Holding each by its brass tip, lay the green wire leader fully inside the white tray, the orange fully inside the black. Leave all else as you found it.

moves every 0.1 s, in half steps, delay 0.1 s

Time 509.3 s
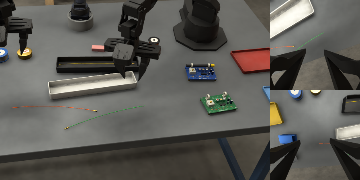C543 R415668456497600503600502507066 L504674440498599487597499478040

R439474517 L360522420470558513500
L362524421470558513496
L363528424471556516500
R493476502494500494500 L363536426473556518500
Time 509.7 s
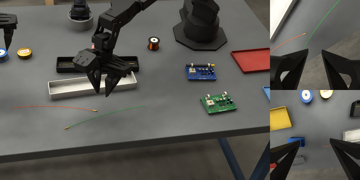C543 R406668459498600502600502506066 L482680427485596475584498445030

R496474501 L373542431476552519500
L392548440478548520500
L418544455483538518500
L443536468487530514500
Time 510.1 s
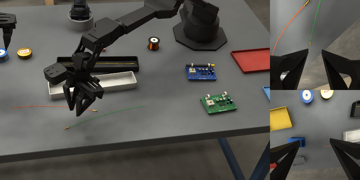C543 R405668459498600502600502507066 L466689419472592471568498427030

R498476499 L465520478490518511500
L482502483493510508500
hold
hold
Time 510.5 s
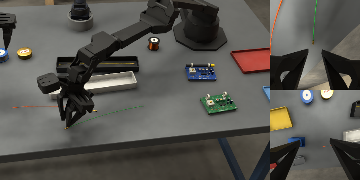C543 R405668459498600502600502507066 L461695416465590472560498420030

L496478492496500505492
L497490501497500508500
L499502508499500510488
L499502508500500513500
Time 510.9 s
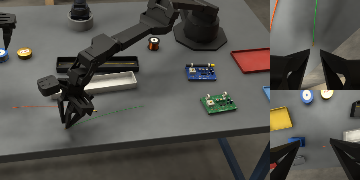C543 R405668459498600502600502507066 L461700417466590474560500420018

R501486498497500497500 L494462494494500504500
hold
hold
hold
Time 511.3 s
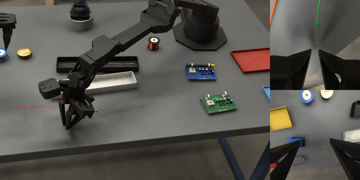C543 R405668459498600502600502507066 L461700417465590474559500420016

hold
L495484496
L495490496
L495494496
L497496497
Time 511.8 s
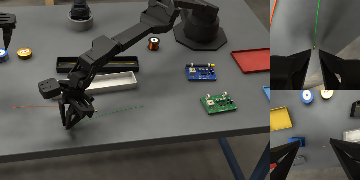C543 R405668459498600502600502507066 L461700417465590474559500420016

hold
hold
L497488497497500503484
hold
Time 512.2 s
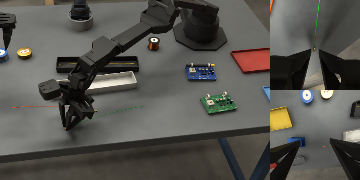C543 R405668459498600502600502507066 L461701417465590473560500420017

hold
hold
hold
hold
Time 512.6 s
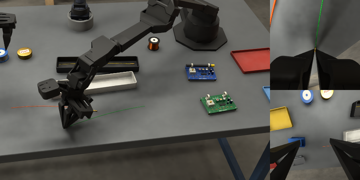C543 R405668459498600502600502507066 L460701418464589473559500419003

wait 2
L506472494
L506454496
L509434499
L509410503
L504382506
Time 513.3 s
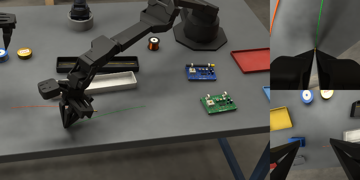C543 R405668459498600502600502507066 L461701419465590475559500419003

L499354510493500508500
L489328520490502509500
L480312533489506513500
L469306553489508513500
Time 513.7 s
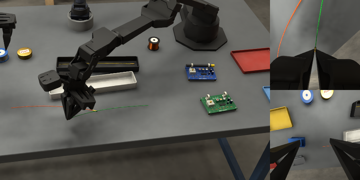C543 R405668459498600502600502507066 L462693421467592477559501419003

L462308567489510513500
L458318585493510514500
L453332594494512513500
L449346599495514513500
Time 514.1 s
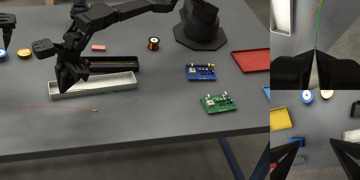C543 R405668459498600502600502507066 L457675431464591478555502417003

L447364600495514513500
L446382591495514515500
L449398580495512515500
L459416564
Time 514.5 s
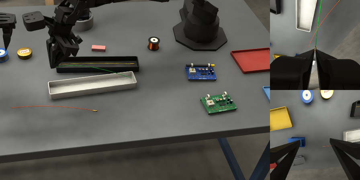C543 R405668459498600502600502507066 L449665445461590482549505413003

L471430549494506513500
L481432531
hold
hold
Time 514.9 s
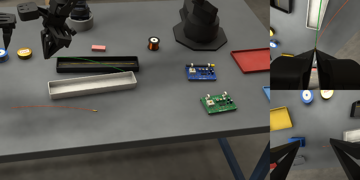C543 R405668459498600502600502507066 L444664451459590484546506412003

hold
hold
hold
hold
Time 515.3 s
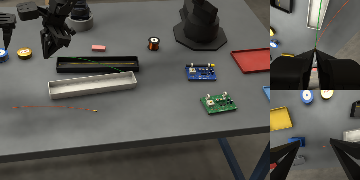C543 R405668459498600502600502506066 L444664452459590484546506412003

hold
hold
hold
hold
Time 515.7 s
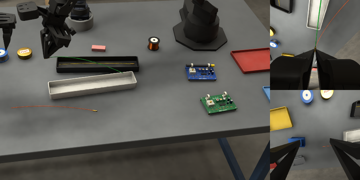C543 R405668459498600502600502506066 L444664452459590484546506412003

hold
hold
hold
L502452507496502505500
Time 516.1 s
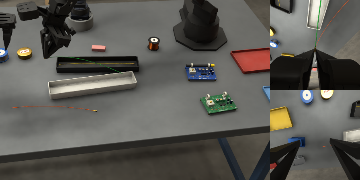C543 R405668459498600502600502506066 L444664452459590484546506412003

L503474510497502501500
L505512510500502500500
L506550513500502500500
L507570511499502504500
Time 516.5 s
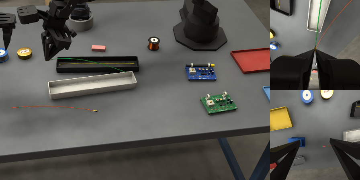C543 R405668459498600502600502506066 L445669452462591486546506412003

L507566511496502511500
L506562508
L506560502
L503546497
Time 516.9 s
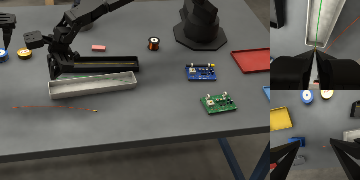C543 R405668459498600502600502506066 L446690455462592489545508411003

L500530494
L496512494
L496502494
L496494494
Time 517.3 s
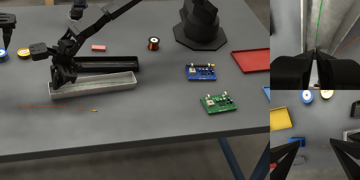C543 R405668459498600502600502506066 L447699455459590487545507411003

L498490495496500505500
hold
hold
L497484497
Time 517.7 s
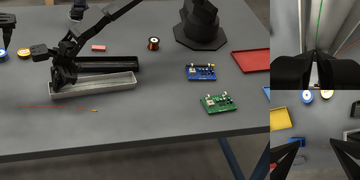C543 R405668459498600502600502506066 L447700455459590486545507411003

L497484497499500504510
L497484497499500504508
hold
hold
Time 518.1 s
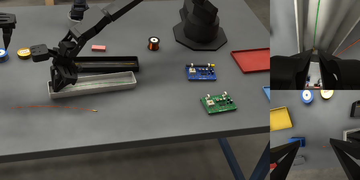C543 R405668459498600502600502506066 L447700455458590486545507411011

hold
hold
hold
hold
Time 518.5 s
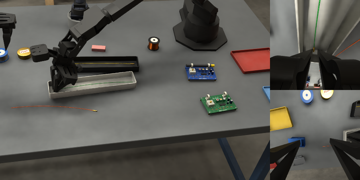C543 R405668459498600502600502506066 L447700455458590487545507411011

L497462497
L496436494
L496396494498504499500
L498358487498510499507
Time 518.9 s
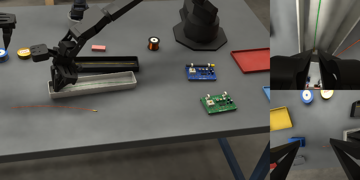C543 R405668459498600502600502506066 L447698455460591488544508411011

L524348474498522493500
L556364460499534485513
L590406446501544479500
L612454437502548475506
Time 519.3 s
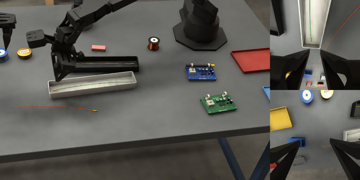C543 R405668459498600502600502506066 L453682451467594495530505405024

L623506436501548471500
L621536436500546470500
L604548443497544472500
L583554450496538475500
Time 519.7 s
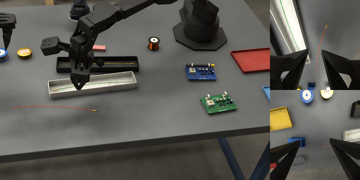C543 R405668459498600502600502506066 L470685444481598502507504400030

L553548461496530482500
L531538472496522488500
L515520482
hold
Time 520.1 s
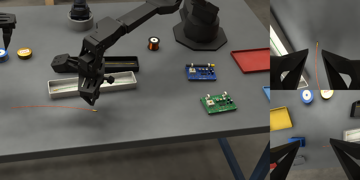C543 R405668459498600502600502506066 L479695439492600504491504400030

L501490490496502501500
L499486491
L499488491496500501492
L501500492
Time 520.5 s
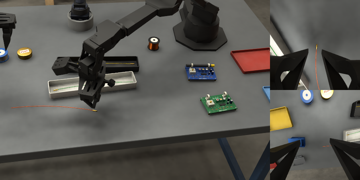C543 R405668459498600502600502506066 L479696438494600504490504401030

L504516493496500501487
L506528496
L506534496496500501500
L504524495
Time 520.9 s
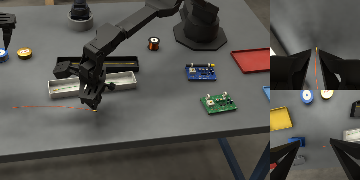C543 R405668459498600502600502506066 L480702438495600504490503401016

L502512494
hold
L501506496497498501483
hold
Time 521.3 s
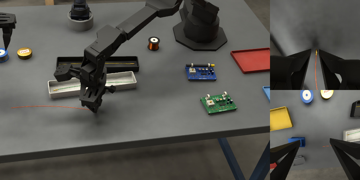C543 R405668459498600502600502506066 L480703438494600502490502401017

hold
hold
hold
hold
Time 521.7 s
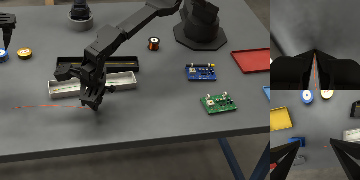C543 R405668459498600502600502506066 L480703438494600502490501400003

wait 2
L502476494499500504500
L503446497500500506500
L504412501502500513500
L506378508499500521500
L511340518497498528500
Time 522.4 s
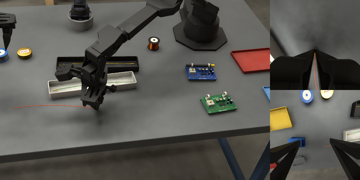C543 R405668459498600502600502506066 L481700440492599506490506401003

L519318536495496534500
L532322560493496533500
L544338581493494532500
L556370602493494525500
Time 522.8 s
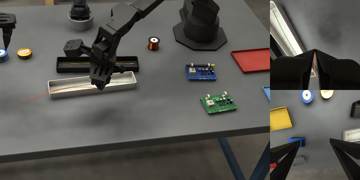C543 R405668459498600502600502506066 L484683446481598507491506401003

L564402615494494519500
L571432621493494514500
L571450626492494510500
L570466628493494508500
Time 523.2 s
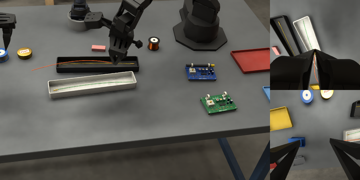C543 R405668459498600502600502506066 L496673465473596507494505400003

L569476627494494506500
L565486619
L557494606494496506500
L546496583494496506500
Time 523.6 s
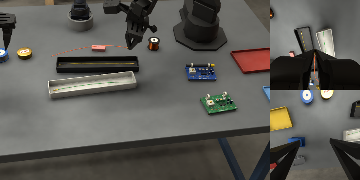C543 R405668459498600502600502506066 L505674481473596506497505400003

L532496562
L519492538
hold
hold
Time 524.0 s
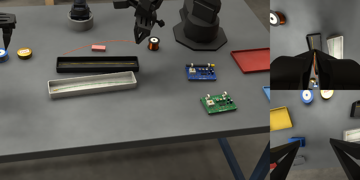C543 R405668459498600502600502506066 L511676491473596505498504400003

hold
hold
hold
hold
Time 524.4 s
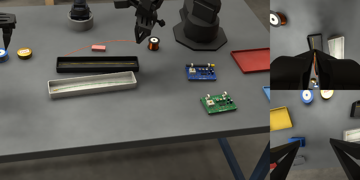C543 R405668459498600502600502506066 L511676491473596505498504400003

hold
hold
hold
hold
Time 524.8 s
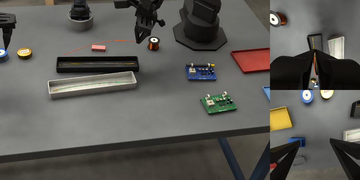C543 R405668459498600502600502506066 L511676491473596505498504400003

hold
hold
hold
hold
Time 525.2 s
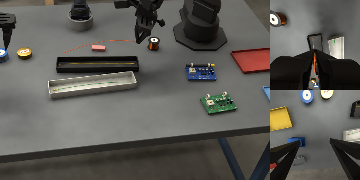C543 R405668459498600502600502506066 L511676491473596505498504400003

hold
hold
hold
hold
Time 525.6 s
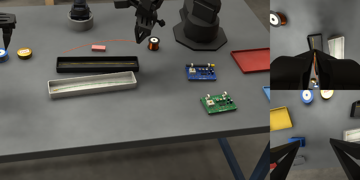C543 R405668459498600502600502506066 L511676491473596505498504400003

hold
hold
L494498500496498499500
L491518501495498490500
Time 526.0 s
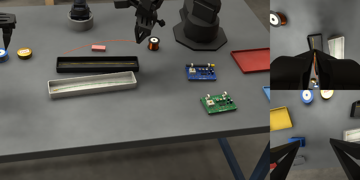C543 R405668459498600502600502506066 L511676491473596504498504400003

L490550505495498477500
L487580506498498468500
L485598506498500468500
L482602504499500472500
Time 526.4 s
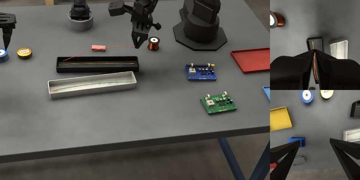C543 R405668459498600502600502506066 L510684493484599503501504400003

L483590500498500482500
R503486499 L488574498
L492552497
L496536499
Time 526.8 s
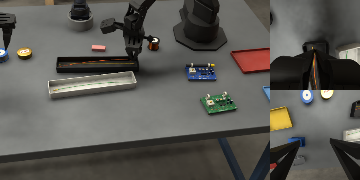C543 R405668459498600502600502506066 L508699493495600503502503400003

hold
hold
hold
hold
